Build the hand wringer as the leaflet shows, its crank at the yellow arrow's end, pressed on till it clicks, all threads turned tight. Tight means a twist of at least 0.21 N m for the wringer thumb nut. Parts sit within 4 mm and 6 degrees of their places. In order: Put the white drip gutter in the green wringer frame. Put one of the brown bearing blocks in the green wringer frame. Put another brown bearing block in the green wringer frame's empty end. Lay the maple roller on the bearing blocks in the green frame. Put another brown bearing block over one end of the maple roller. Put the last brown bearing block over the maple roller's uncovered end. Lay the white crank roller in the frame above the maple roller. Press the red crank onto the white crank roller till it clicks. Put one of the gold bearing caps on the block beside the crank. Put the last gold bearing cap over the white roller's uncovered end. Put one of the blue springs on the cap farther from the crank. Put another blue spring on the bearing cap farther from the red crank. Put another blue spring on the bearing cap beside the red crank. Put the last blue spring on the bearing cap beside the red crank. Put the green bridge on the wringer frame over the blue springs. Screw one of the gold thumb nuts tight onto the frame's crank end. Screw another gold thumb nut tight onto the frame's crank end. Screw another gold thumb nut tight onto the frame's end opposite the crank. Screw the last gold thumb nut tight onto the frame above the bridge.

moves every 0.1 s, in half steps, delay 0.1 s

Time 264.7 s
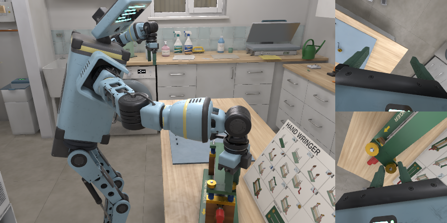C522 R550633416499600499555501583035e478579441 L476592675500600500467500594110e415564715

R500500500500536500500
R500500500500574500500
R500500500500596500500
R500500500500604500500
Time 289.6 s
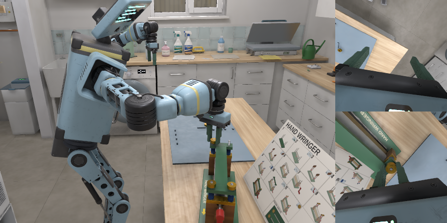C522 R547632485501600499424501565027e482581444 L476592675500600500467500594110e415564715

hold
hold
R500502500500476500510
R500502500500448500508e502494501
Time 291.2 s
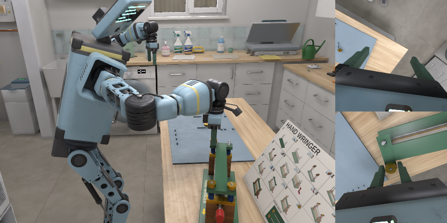C522 R547632485500600499490499400035e482581444 L476592675500600500467500594110e415564715

R500500500500396500500
R500500500500396500500
R500502500500396500500
R500500500498394499500
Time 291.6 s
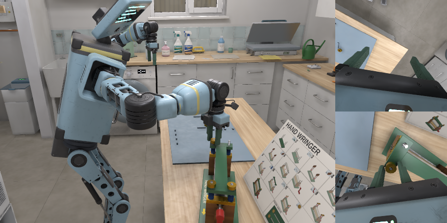C522 R547632485500600499563499423035e482580443 L476592675500600500467500594110e415564715

R500500500498396499500
R500500500500396500500
R500500500500396500500
R500500500500394500500
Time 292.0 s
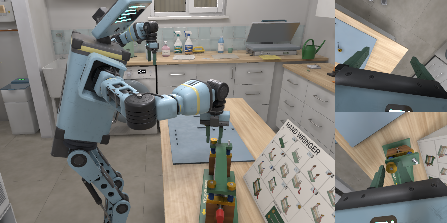C522 R547632485500600499599499489035e482581443 L476592675500600500467500594110e415564715

R500500500500396500500
R500500500498396499500
R500500500498396499500
R500500500500394500500
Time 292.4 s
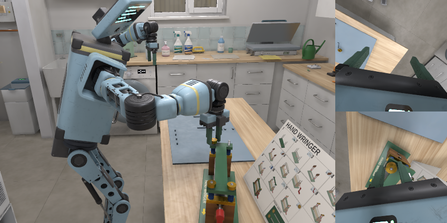C522 R547632485501600499578500562035e481581443 L476592675500600500467500594110e415564715

R500500500500396500500
R500500500498396499500
R500500500498396499500e502494501
R500500500499398502500
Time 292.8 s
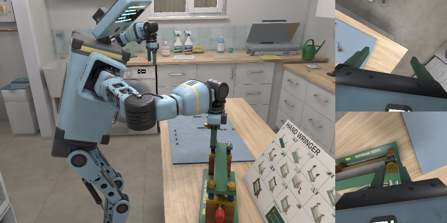C522 R547632485501600499512501599035e481581443 L476592675500600500467500594110e415564715

R502498501500414500500
R500502500500440500483
R500500500498490499500
R500500500500536500500
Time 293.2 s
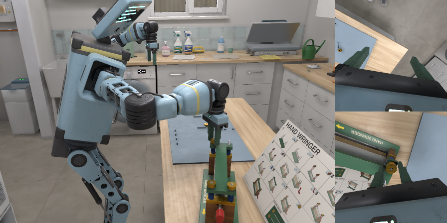C522 R547632485500600500459500591028e482580443 L476592675500600500467500594110e415564715

R500500500500574500500
R500500500500596500500
R501500498500604500500
R501500498500604500500
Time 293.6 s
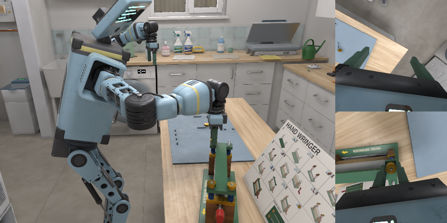C522 R547632485500600499515501599027e482580444 L476592675500600500467500594110e415564715

R501500498502604501500
R501500498502606501500
R501500498500604500500
R501500498501604498500
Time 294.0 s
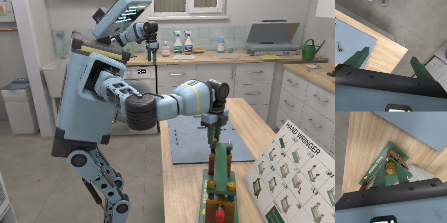C522 R547632485500600499580500560027e482581444 L476592675500600500467500594110e415564715

R501500498501606498500
R501500498500606500500
R501500498500604500500e502492501
R501500498500604500500
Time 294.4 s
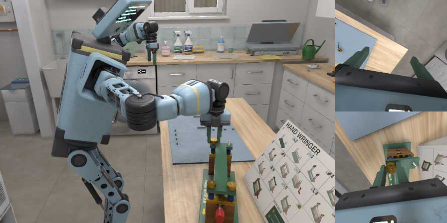C522 R547632485500600499599500486027e482581444 L476592675500600500467500594110e415564715

R499500498500604500500
R499500498500606500500
R499500498502606501500
R499500498502604501500
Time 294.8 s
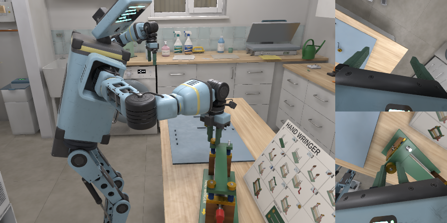C522 R547632485500600499560499420027e482580444 L476592675500600500467500594110e415564715

R499500498500606500500
R499500498500606500500
R498500499500604500500
R498500499502604501500
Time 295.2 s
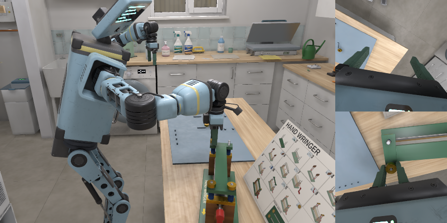C522 R547633485501600499486499401027e482581444 L476592675500600500467500594110e415564715

R498500499502604501500
R498500499502604501500
R498500499500604500500
R500500500500604500500
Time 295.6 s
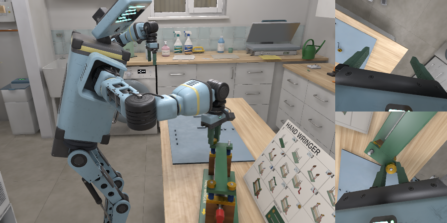C522 R547633485500600499415500447027e482581444 L476592675500600500467500594110e415564715

R500500500502604501500
R500500500502606501500
R500500500500606500500
R500500500500602500500e497492497
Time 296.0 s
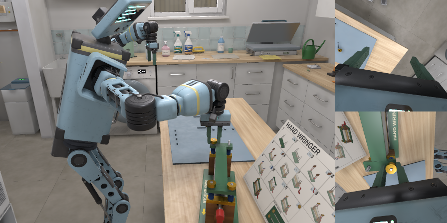C522 R547633485500600499401500512026e482581444 L476592675500600500467500594110e415564715

R500500500500584500500
R500500500500564500500
R500500500500536500500
hold
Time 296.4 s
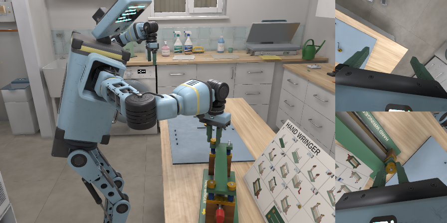C522 R547633485500600499423501564026e482580444 L476592675500600500467500594110e415564715

hold
R500500500500476500510
R500500500500448500508
R500500500500424500500
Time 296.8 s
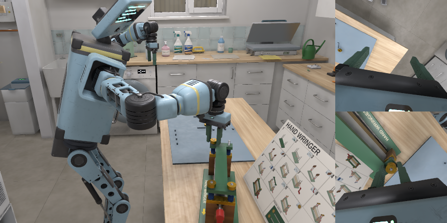C522 R547633485500600499417501556037e482580444 L476592675500600500467500594110e415564715

R500500500500406500500
R500500500500398500500
R500500500500396500500
R500500500498396499500
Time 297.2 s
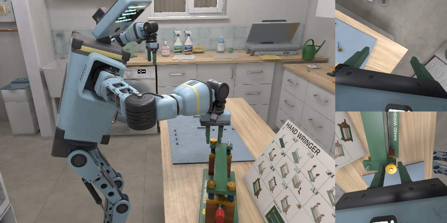C522 R547633485500600499401500489034e482581444 L476592675500600500467500594110e415564715

R500500500498394499500
R500500500500396500500
R500500500500396500500
R500500500500394500500
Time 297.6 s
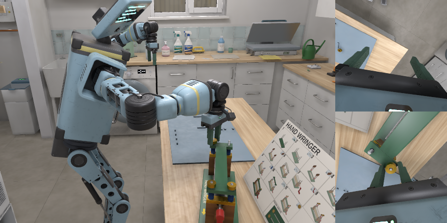C522 R547633485500600499437500422034e482581444 L476592675500600500467500594110e415564715

R500500500498396499500
R500500500498396499500
R500500500500394500500
R500500500500394500500
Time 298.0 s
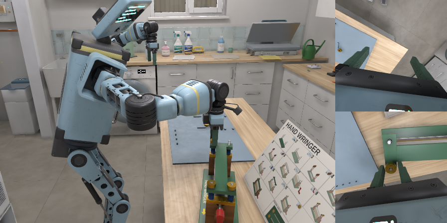C522 R547633485500600499510499401034e482581444 L476592675500600500467500594110e415564715

R500500500500396500500
R500500500500398500500e502492501
R500500500500396500500
R501498498498394499500
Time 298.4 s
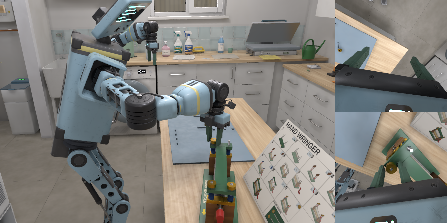C522 R547633485500600499577499436034e482581444 L476592675500600500467500594110e415564715

R500502500498394499500
R500500500500396500500
R500500500500396500500
R500500500500396500500
